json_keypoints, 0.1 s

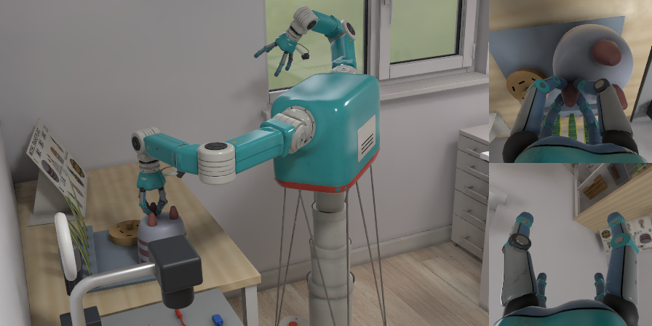R 328 -278 434, 65 1 -76, 53 72 46, 126, tips 0 -73 123, 72 0 123, 0 72 123, -72 0 123. L 362 505 156, 1 1 -100, -99 14 -1, 20, tips 0 15 122, 16 0 123, 0 -18 122, -17 0 122. Base. Camera -674 1853 920, 44 -82 -35, -89 -46 -5
{"right": {"points": [251.0, -279.3, 526.0, 289.9, -330.2, 401.0, 366.9, -225.5, 467.7], "thumb": [0.0, -72.6, 123.2], "index": [72.5, 0.0, 123.2], "middle": [0.0, 72.4, 123.3], "ring": [-72.5, 0.0, 123.2]}, "left": {"points": [361.0, 503.7, 275.5, 342.2, 507.6, 155.4, 381.6, 502.2, 155.7], "thumb": [0.0, 15.5, 122.2], "index": [16.3, 0.0, 122.6], "middle": [0.0, -17.7, 122.1], "ring": [-16.9, 0.0, 122.1]}, "base": [0.0, 0.0, 0.000]}

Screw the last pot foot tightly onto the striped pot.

{"right": {"points": [251.3, -279.3, 525.9, 290.3, -330.1, 400.9, 367.3, -225.5, 467.6], "thumb": [0.0, -72.5, 123.2], "index": [72.3, 0.0, 123.3], "middle": [0.0, 72.3, 123.3], "ring": [-72.3, 0.0, 123.3]}, "left": {"points": [362.2, 502.5, 273.8, 352.1, 510.6, 153.9, 373.7, 497.6, 153.8], "thumb": [0.0, -1.2, 112.5], "index": [-9.1, 0.0, 107.0], "middle": [0.0, 6.0, 108.4], "ring": [6.0, 0.0, 108.3]}, "base": [0.1, 0.0, 0.000]}
